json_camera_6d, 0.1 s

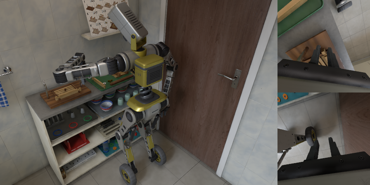R 235 217 1998, 0 84 55, 78 -34 52, 30. L -425 -82 1613, 0 83 55, -2 55 -83, 22. Base. Camera 1743, 0 -84 -55
{"right": {"position": [0.235, 0.217, 1.998], "rotation": [-0.624, -0.429, 0.653, 0.782, -0.344, 0.520], "gripper": 0.030}, "left": {"position": [-0.425, -0.082, 1.613], "rotation": [1.000, 0.011, -0.015, -0.018, 0.553, -0.833], "gripper": 0.022}, "base": [0.000, 0.000, 0.000]}

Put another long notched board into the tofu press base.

{"right": {"position": [0.235, 0.217, 1.998], "rotation": [-0.624, -0.429, 0.653, 0.782, -0.344, 0.520], "gripper": 0.030}, "left": {"position": [-0.408, -0.099, 1.635], "rotation": [0.984, 0.097, -0.147, -0.176, 0.544, -0.820], "gripper": 0.022}, "base": [0.000, 0.000, 0.000]}
